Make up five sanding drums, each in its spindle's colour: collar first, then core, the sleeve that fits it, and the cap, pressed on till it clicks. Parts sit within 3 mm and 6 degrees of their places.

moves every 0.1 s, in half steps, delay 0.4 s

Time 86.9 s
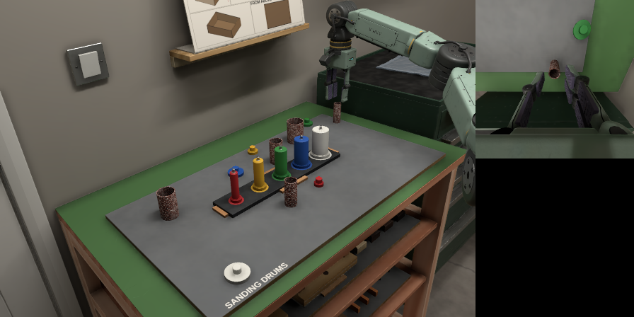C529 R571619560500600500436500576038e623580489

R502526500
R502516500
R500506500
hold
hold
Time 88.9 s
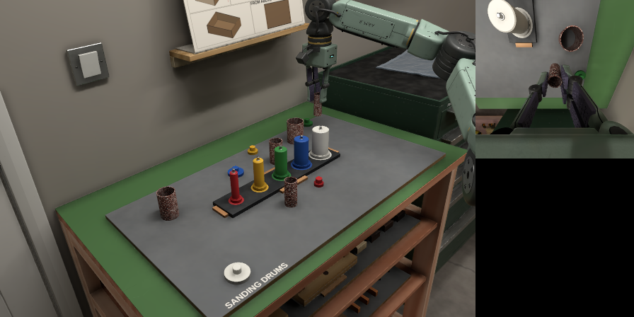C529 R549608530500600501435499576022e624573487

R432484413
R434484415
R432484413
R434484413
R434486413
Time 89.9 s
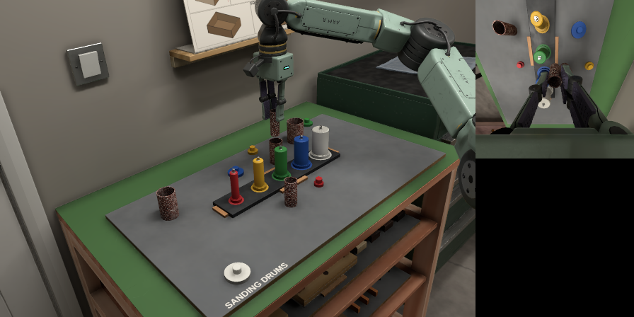C529 R514599484500600500436500576022e600564484

R441500424
R453512438
R467524456
R483526478
R495522495
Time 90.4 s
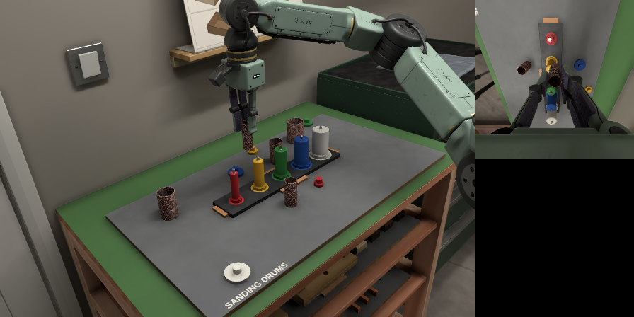C529 R494596459500600500436500576022e578559476

R500512500
hold
R500500500
hold
hold
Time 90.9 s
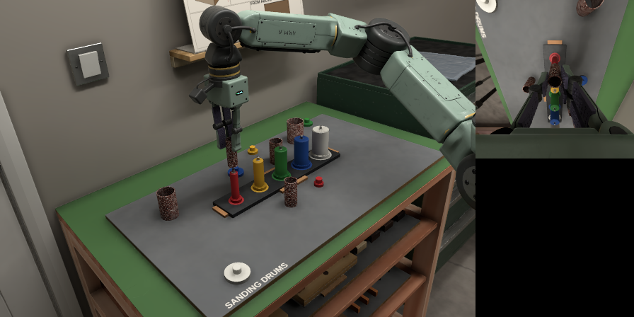C529 R488601452500600500436500576022e573561475

R500506500
R500512500
R500520500
R500524500
R502528500
R500532500
R500538502
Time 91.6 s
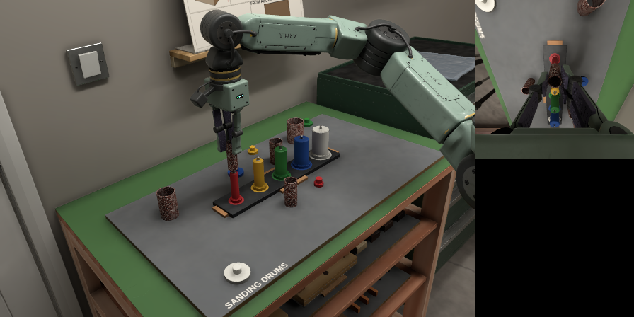C529 R488603451500600500435500576022e573562475

R500542502
R500544502
R500542500
R502542500
R500542500
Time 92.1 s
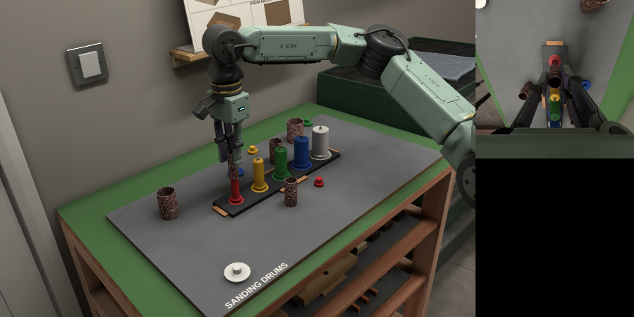C529 R488610451500600500435500576022e574565477

R500534500
R500526500
hold
R502508502
hold
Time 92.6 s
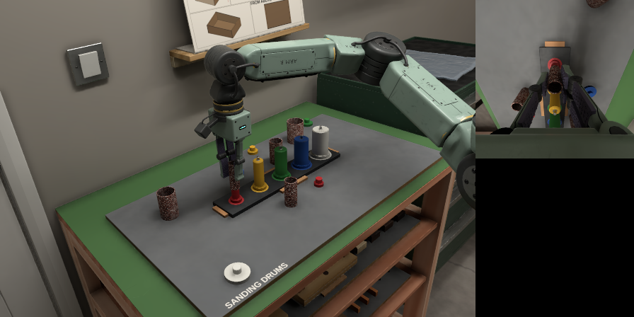C529 R488621451500600500435500576022e574570480

hold
R500510500
R500516500
R500520500
R502522500
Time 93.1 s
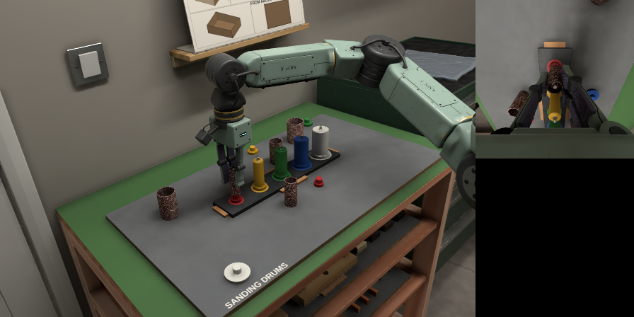C529 R488623451500600500435500576022e574571480

R502522500
R500518502
R500512502
hold
hold
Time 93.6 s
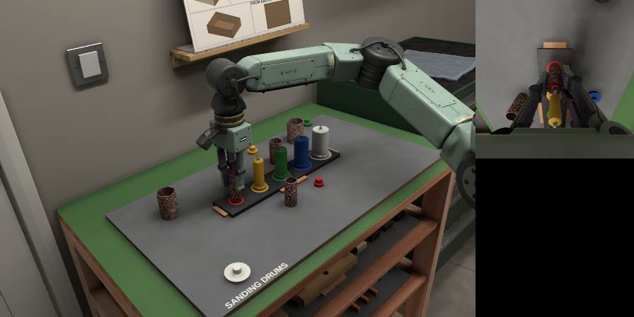C529 R489627451500600500435500576022e574572481

hold
R500502502500500498512
R500500502
R500500500500500500500
hold
hold
